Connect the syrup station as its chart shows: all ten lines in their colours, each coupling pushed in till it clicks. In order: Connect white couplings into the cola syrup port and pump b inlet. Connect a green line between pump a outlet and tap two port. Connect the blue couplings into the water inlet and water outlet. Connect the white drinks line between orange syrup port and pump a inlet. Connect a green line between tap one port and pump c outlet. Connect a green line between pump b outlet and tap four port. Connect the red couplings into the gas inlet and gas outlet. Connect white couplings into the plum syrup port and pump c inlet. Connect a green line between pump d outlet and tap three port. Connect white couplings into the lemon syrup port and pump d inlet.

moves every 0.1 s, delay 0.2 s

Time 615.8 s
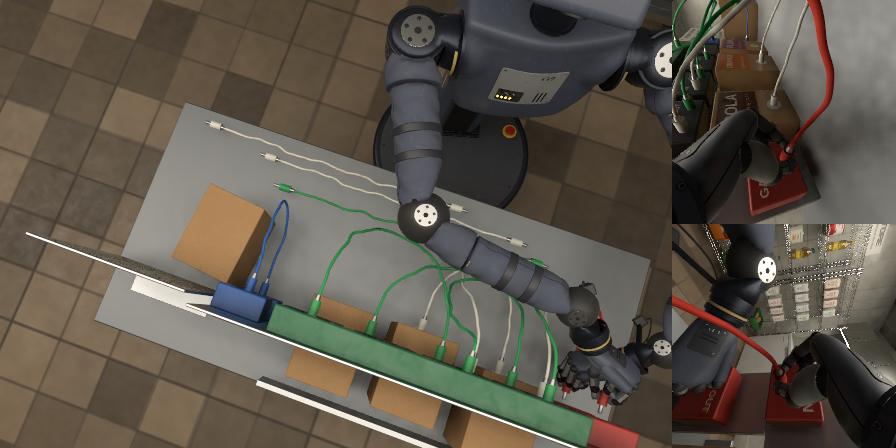C580 R623778210493568427591474468004t515534624i516561625m506545563r490543556l478542551e534749291 L623822210477571433594500467005t515467624i516440625m506454562r490457555l478458550e688772302

R498500495499501500500 L498500496
R499500495 L498499495
R499500495 L498499494
R497500494500499500500 L497500493500501500500
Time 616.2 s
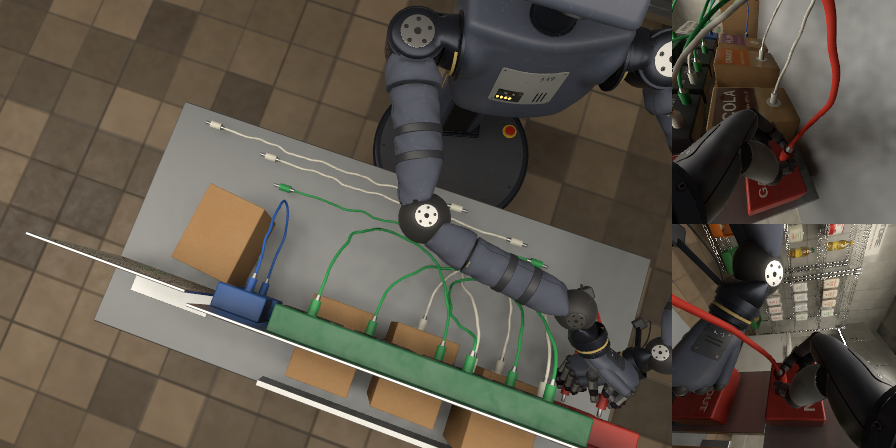C580 R623778208493567426591474468004t515534624i516561625m506545563r490543556l478542551e535749292 L623822209479574436595500469005t515467624i516440625m506454562r490457555l478458550e685771300

R496499493499498500500 L498500493500502500500
R497500494 L498500495t501488496i501512496
Lt501485495i502515494
R499501497 L499500498t501482494i502518493
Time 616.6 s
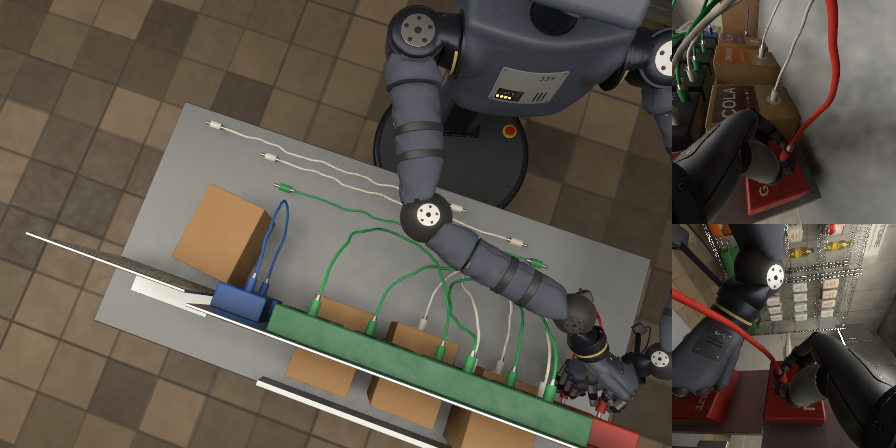C580 R622778206494566425592474469004t516534624i516561625m506545563r490543556l478542551e535749292 L622822206478574437594500467005t517467624i516440625m506454562r490457555l478458550e682771298

R498500498 L499500498t501479492i503520492
R499500498 Lt502476490i504522490
L500500499t502474489i505525489
hold
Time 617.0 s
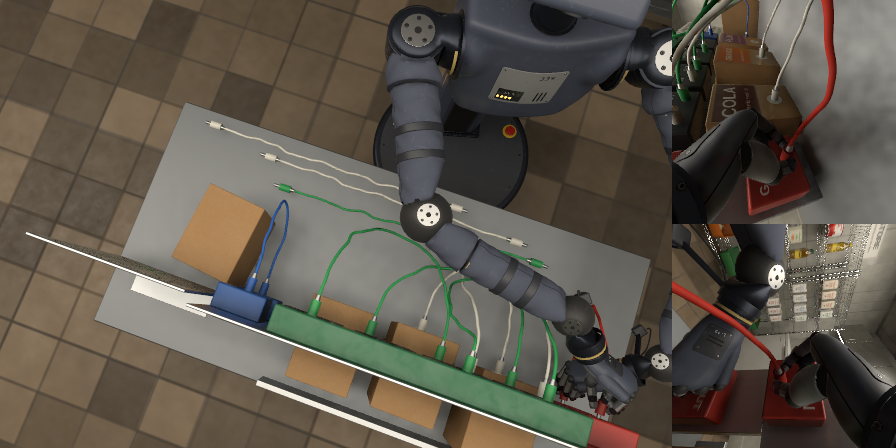C580 R622778205494566425592474470004t516534624i516561625m506545563r490543556l478542551e535749292 L622821206478574437594500467005t517467624i516440625m506454562r490457555l478458550e681771298

Lt501478491i501523489
Lt501481493i503520492
Rt502528487i505471486 Lt502475489i505525488
R497501495500498500500t502530486i506470485 L499500495500502500500t503471487i506528486
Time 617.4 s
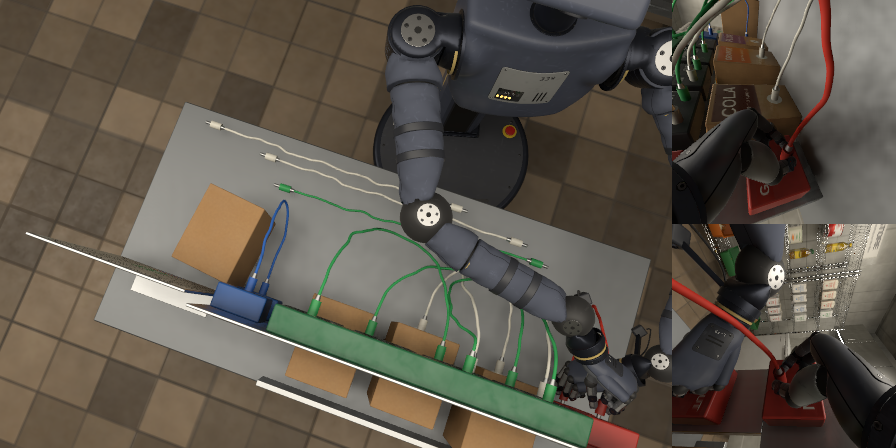C580 R622778205494566425592474470004t516534624i516561625m506545563r490543556l478542551e535749292 L622821206478574437594500467004t517466623i516440625m506454562r490457555l478458550e681771298

R496502492500496500500 L499501492500503500500t503469486i506530485
R494502490499496500500 L499501490500504500500
R493502489499496501500 L499501489500504500500
R493502488499497501500 L499501488500503500500
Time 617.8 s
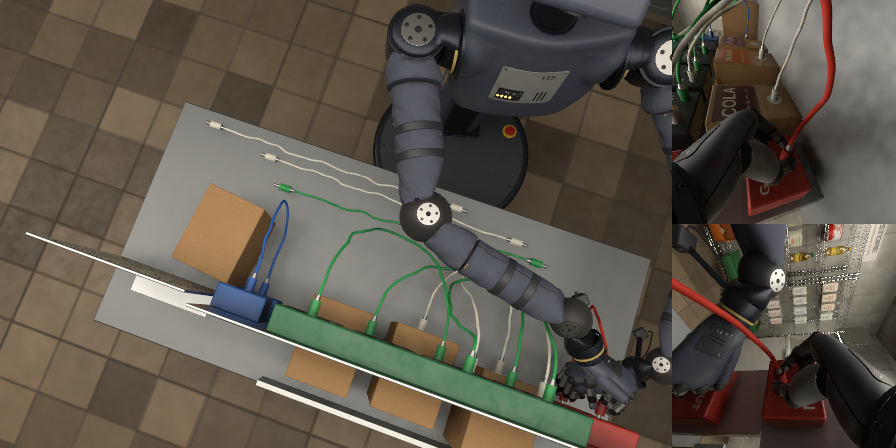C580 R622778205496566425592474473004t517534624i516560625m506545563r490543556l478542551e535749292 L622822205476574437593500465004t518466623i516441625m506454562r490457555l478458550e679771296

R492501487499498500500 L497500488500502500500t500470487
R493502487500501500500 L496501490500500500500
R496503487500504500500t498530486 L495501491499497500500
R496503489 L495502491
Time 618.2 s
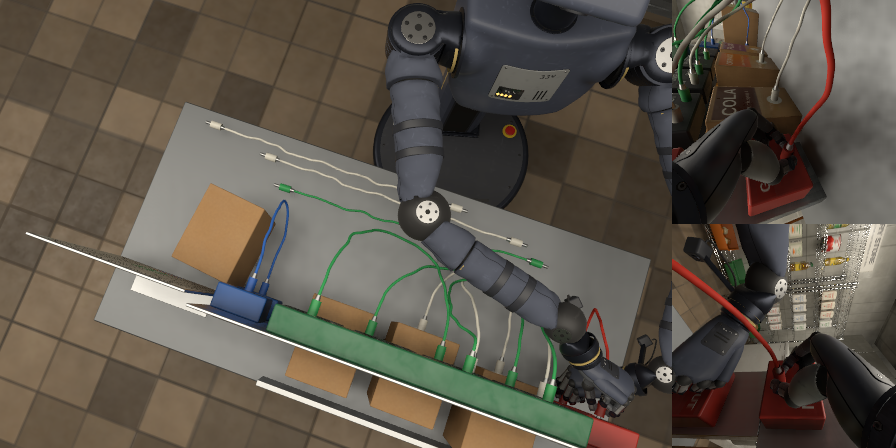C580 R621778204501565424594474478003t519534624i516560625m506545563r490543556l478542551e534748291 L621821203473575439591500459004t519466623i516440625m506454562r490457555l478458550e673770294

R495504490500502500500 L496503491499498500500
R497504495501503500500t497532485 L498502496499496500500
R499502500502506500500 L499501502500494500500
R499501501 L499500503t501469486
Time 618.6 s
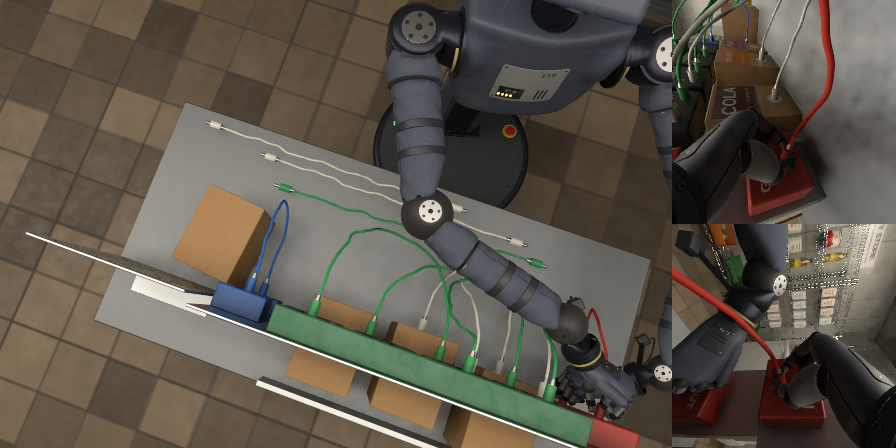C580 R621778203498565424593473475004t519533624i516559624m506545563r490543556l478542551e535748292 L621821203474574438592500462004t519466623i516440625m506454562r490457555l478458550e674771294

R499501500 L499500502500498500500
R499500500 L499500501
hold
Rt499526490i504477490
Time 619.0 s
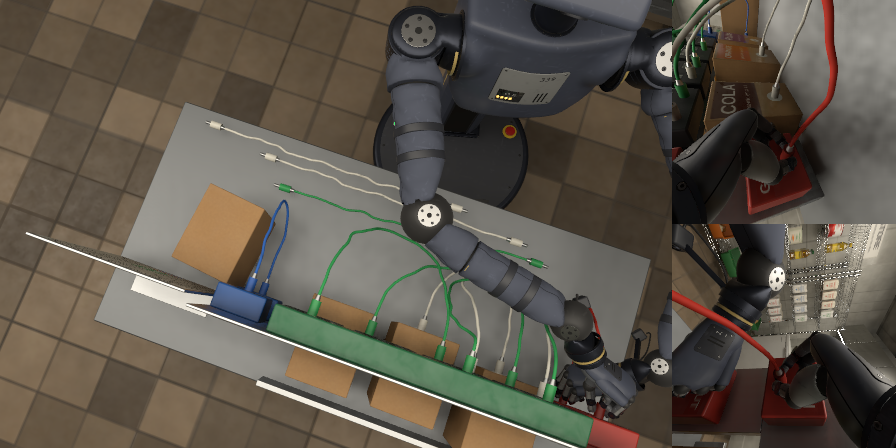C580 R621778204495566425592474470004t516533624i516559624m506545563r490543556l478542551e535749292 L621822204478574437594500467004t517467624i516441624m506454562r490457555l478458550e679771296

hold
Rt499515495i501486495 Lt502482494i503517494
Rt500501500i497498499 Lt500498500i500502500
Rt500498500i497501500 Lt500501500i500499500
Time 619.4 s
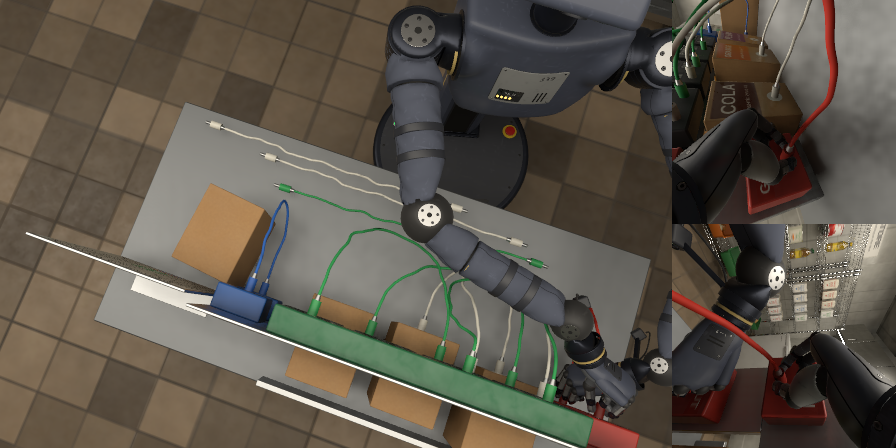C580 R621778204494566425592474470004t515534624i519560625m506545563r490543556l478542551e536749292 L621822204478574437594500467004t517467624i516441624m506454562r490457555l478458550e679771297

Rt501498500i499502500 Lt500502500i500497500
R499500499t501497500i500503500 Lt500502499i500497499
Rt501497500i500503500 Lt501503500i500496500
Rt500497500m500500501r500500501 Lt500502500i499498500
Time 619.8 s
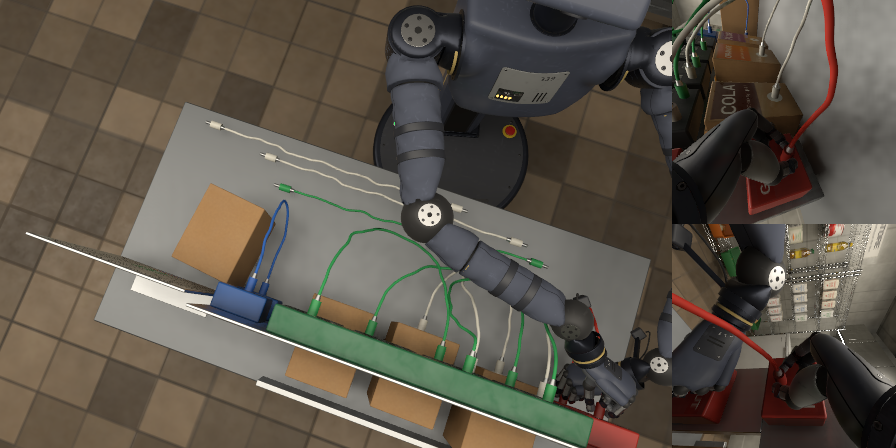C580 R621778204494566425592474470008t515531624i516562625m506545563r490543556l478542551e536749292 L621821204478574437594500467008t517470624i516439625m506454562r490457555l478458550e679771297

Rt500497500m500501503r500499502l500500503 Lt500503500i500498500m500501503r500501502l500501502
Ri499502500m500498506r500498506l500499504 Lt499502500i500498500m500502507r500502506
Rm500498508r500499504l501497504 Lm500501505r500501504l500502503
R501497506r500497504l501498505 L502496505t498500500i499498501m500501507r500503504l501502505
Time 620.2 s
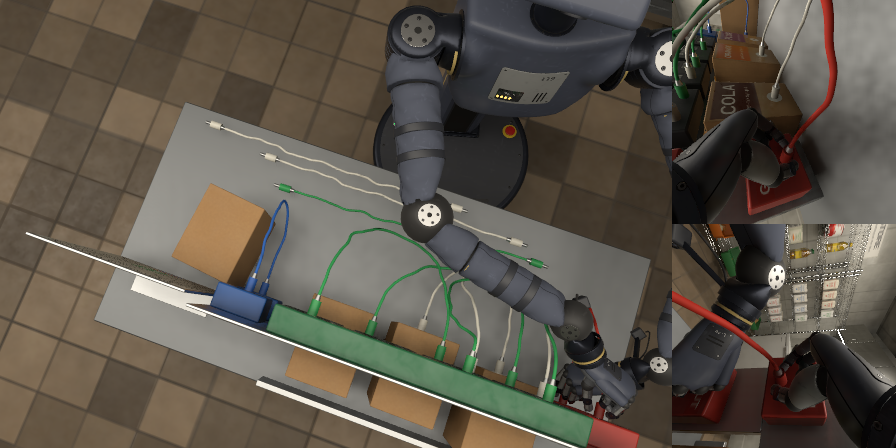C580 R621778204494566425592474470013t515527624i516565625m506546564r490543557l478542552e536749292 L621822204478574437594500467013t517473624i516436625m506455563r490457556l478458551e679771297

R503491518500501500500i500501500m500501504r500498504l500500503 L506489516m500500505r500501505l501501503e524491511
R506484529m500500502l500500503 L510483526500499500500m500500505
R508480537500501500500m500500502e489490499 L512479532r500499503l500500502
R508481537r500501501 L518479530500499501500m500500502r500500502
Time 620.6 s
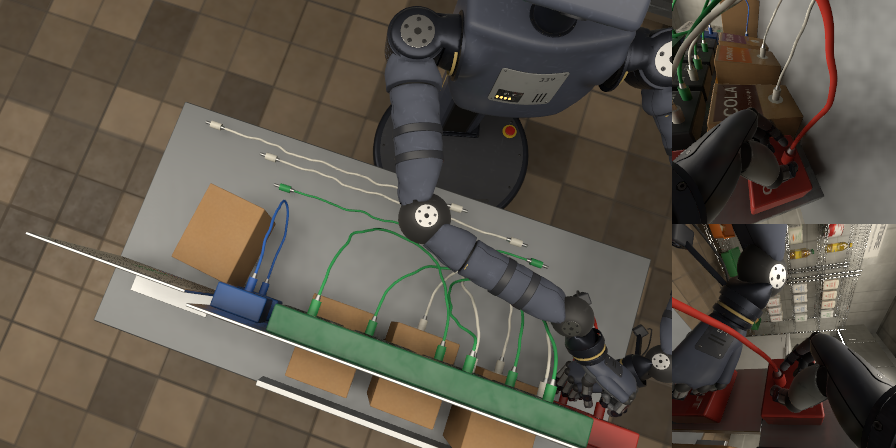C580 R622777207494566425592474469014t515526624i515567625m507544572r490539563l479539558e534749292 L622820207478574437594499467014t515474624i515432626m506457571r490461562l478460556e684769299

R508485532m500500501r500501501 L530481523
R508487527t500502500i500499500r500501501 L540484517r500500501l501500502
R509489523t500507499i501493499m500500499r500501500l500500499 L546484513
R509488525501501500500t499504500i500494500m500500501r500500501l500500501 L545483516t500499500i500501500e524487524
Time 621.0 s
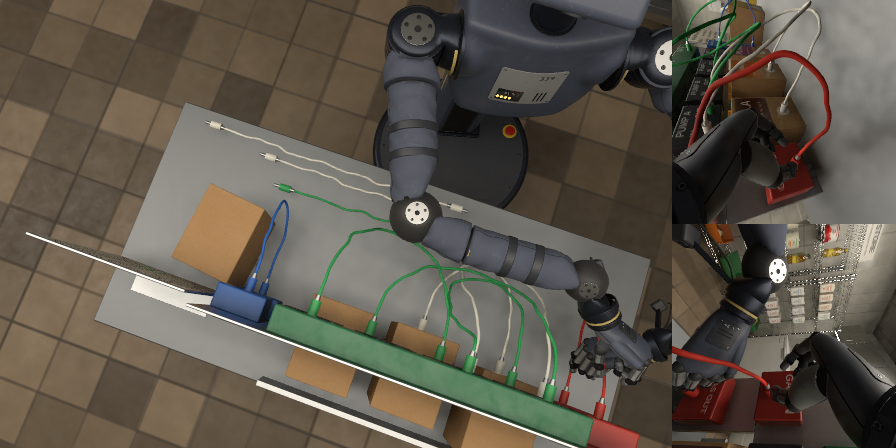C580 R625770220494566425591474469014t515526624i515568625m507543573r490540565l478539559e530745291 L629812218479574436595500469014t515474624i515432626m506457574r490460565l478460558e699765309

R509486532t500504500i500497500 L539479525l500501501
R502486538500502500500i500497501e499491500 L530475533t500496500i500506500
R486490538501505501500t500503500i500496500 L522476539
R471495534502508502500t500503500i501495500 L516478538t500496500i501506499
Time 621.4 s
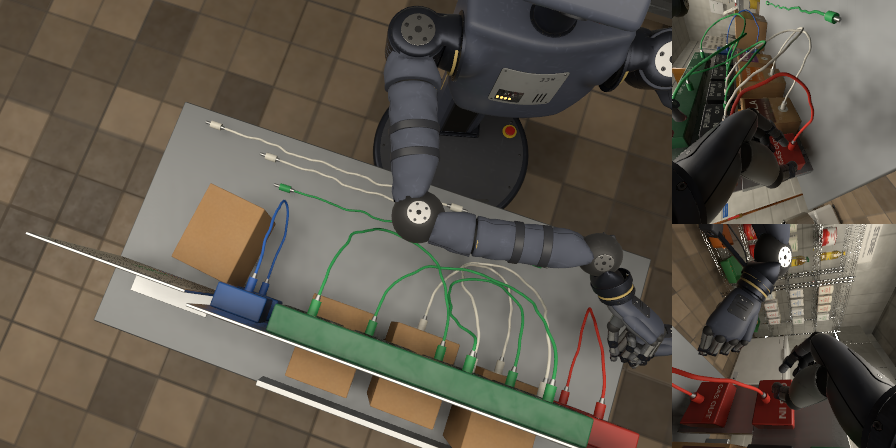C580 R629764233493567426591474468007t515531624i515562625m507543574r490540566l478539560e531743291 L649803227479574436595500469013t515473624i515433626m506457574r490460566l479461559e710759320

R463499532502510502500t500504500i501495500 L511482532t500497500i501504499
R460500531502511502500t500504500i500497500e479493502 L509483528t500497500i501505500
R459501532502511502500t500501499i500497499e479491503 L510481529t500497500
R459501532503511503500t500507498i501492497m500500498r500500498l501500498e482494503 L511477532t500496500i500503500e511482531
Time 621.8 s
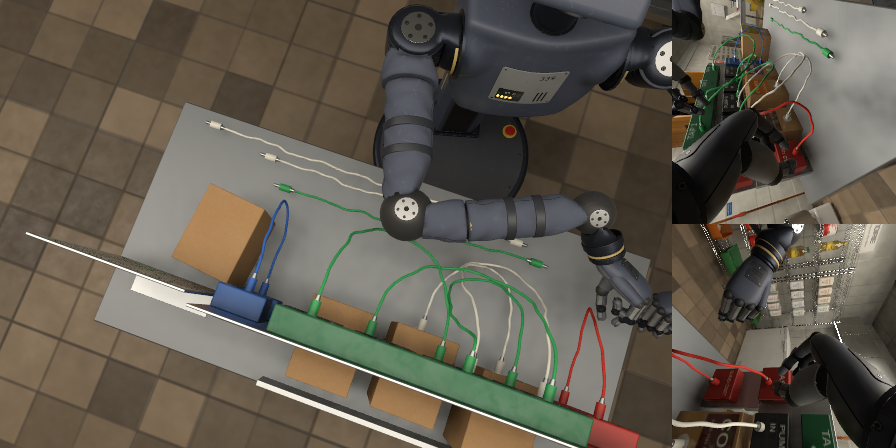C580 R619761249485567428588476458001t515535624i516557626m507543574r490540566l478539560e524741291 L657794243479574436595500469006t515469624i516440625m506457574r490460566l478461560e719752335

R460501532503512503500t500501500i500499500m499500500r499500500l501500500e485497502 L511475533t500496500
R462505529503512503500e489497502 L510477531t500498500
R468515524502510502500t500496501i499505501m500500501r500500501 L509484526t500495498i501506498m500500499r500500499l501500499
R478521516502507502500t500492501i499509501 L506491517t500499500i500501500m499500500r500499500l501500500
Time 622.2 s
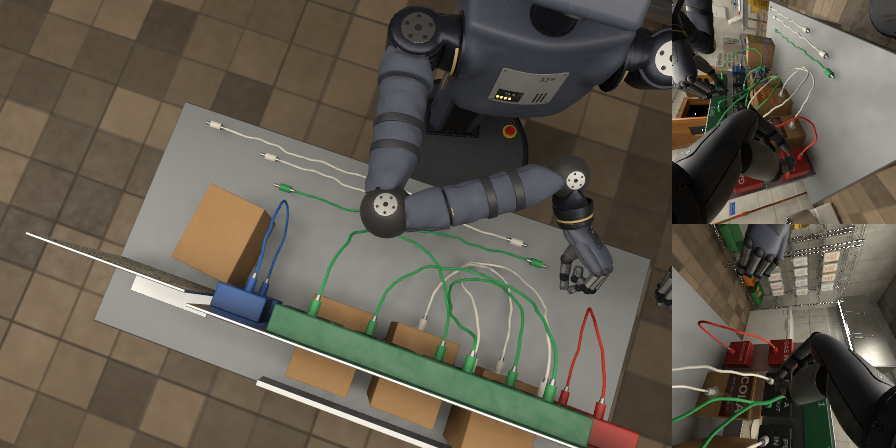C580 R601761263472569433580479444000t515539623i517552624m506543573r490540565l479539559e516738293 L662784256479574436595500469000t515465624i516444625m506457574r490460566l478461560e724745349

R490523508t500489500i499512500 L503499507t500495499i500504499m500500499r500500499l500500499
R497519501501502501500i499510500 L501503501t501489496i502510496m500500497r500500497l500500498
R500510499t500495500 Lt500501501i500498501m500500501r500500501l500500501
R501503500 L500501500t500501500i500501500m500500501r500499500l501500500
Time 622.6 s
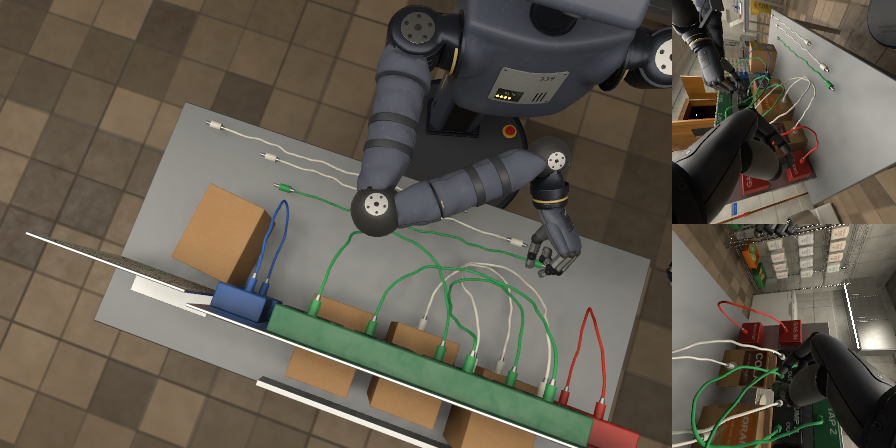C580 R591767271464570438575482437003t515533624i516560626m506543574r490540566l479539560e513742293 L665780264479574436595500469000t515462623i517446625m506457574r490460566l479461559e725742357

Lt500500501i500501500m500500499r500499499l500499499
Lt500502501i500498501m500500501r500500501l500500501
Lm500500501l500500501 B499500497
Lt500501500i499497500 B497500486
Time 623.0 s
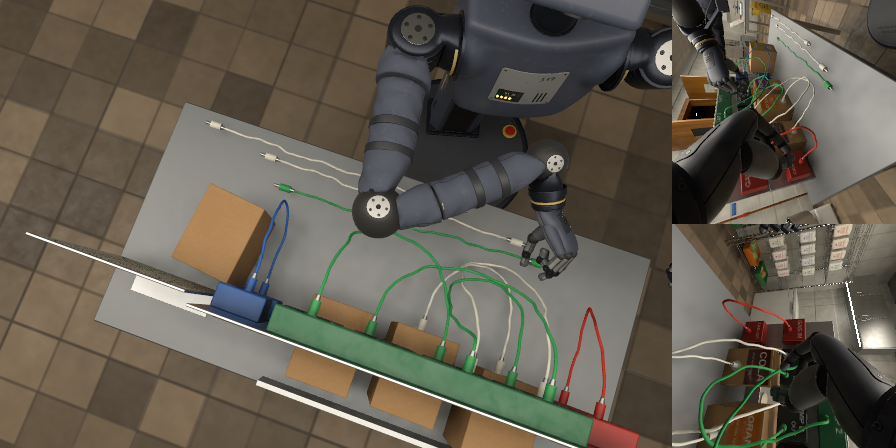C580 R591771271463570439574482435014t515526624i515567625m506543574r490540566l479539560e513743293 L665781264479574436595500469000t515461624i517447625m506457573r490459565l479461559e725742357

Li499499500 B494500470
R498500501 L498499500 B490500454
R497500501 L497499500 B487501442
B485501433
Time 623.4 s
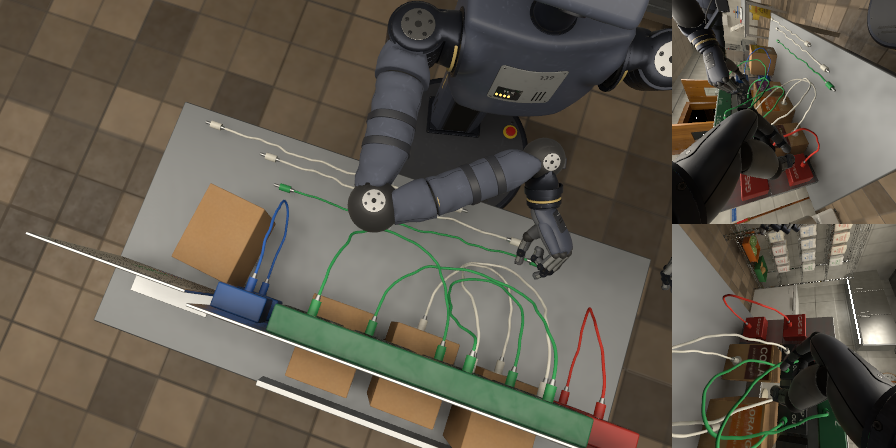C580 R587771272461570440572483433014t515526624i515567625m506543574r490540566l479539560e510743297 L660781262476574437594501465000t515462624i516444625m506457574r490460566l479461560e724742353

B484501429
L500500500 B484501430
R500499500 B485501434
B487501443
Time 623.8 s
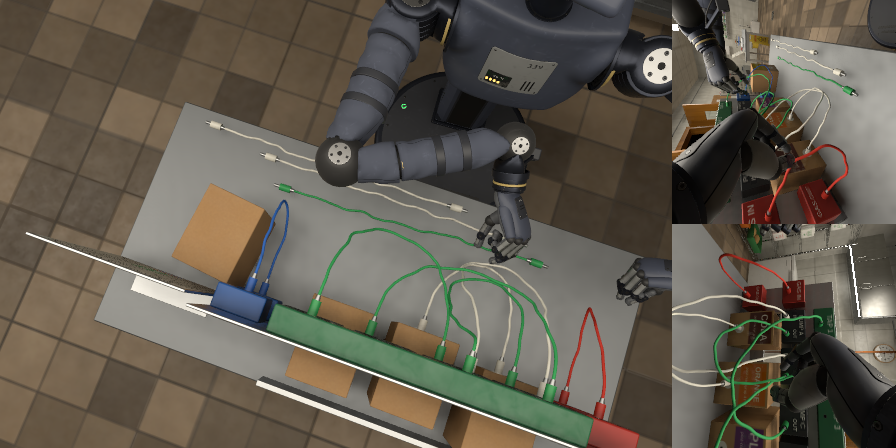C580 R566771281450570449558483420014t515526624i515567625m506543574r490540566l479539560e495743320 L636781257465574443585500448000t515462624i516444626m506457574r490460566l479461560e716742334

B489500455
B493500471
L502500500 B497500487
R502501499
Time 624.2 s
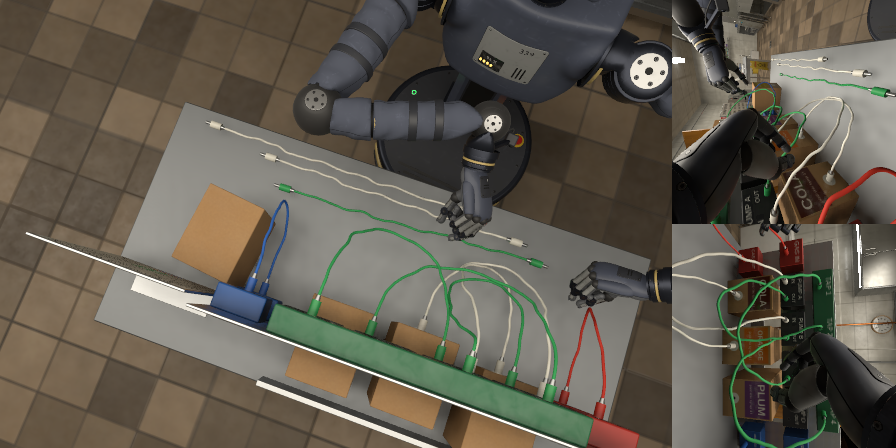C580 R548771292442570458543482412014t515526624i515567625m506543574r490540566l479539560e486743343 L613781256456574450575500434000t515462624i516444626m506457574r490460566l479461560e706742318

hold
hold
hold
hold
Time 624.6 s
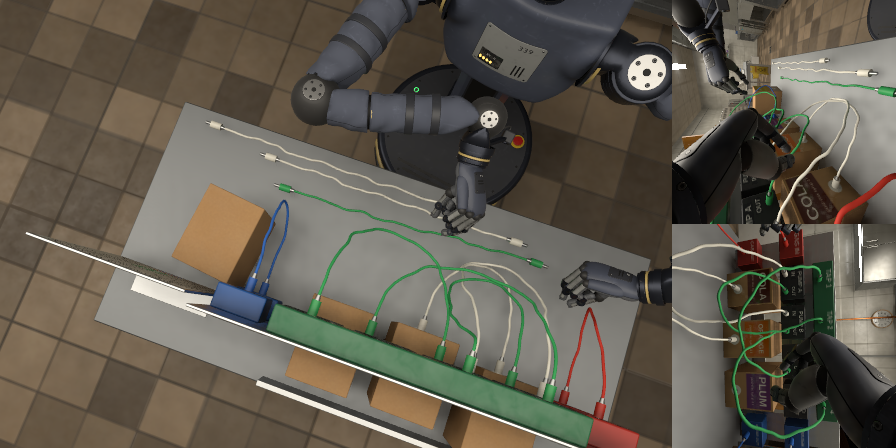C580 R546771293441570459541482410014t515526624i515567625m506543574r490540566l479539560e485743346 L611781256454574451573500432000t515462624i516444626m506457574r490460566l479461560e704742316

hold
R487504507501503500500t500501500 L505504505500494500500
R473509514501506501500t500506499i500495499m500500499r500500499l500500499 L509508510499487500500
R464512520501508501500t500504500i500497500m499500500r499500500 L512509514499483499500
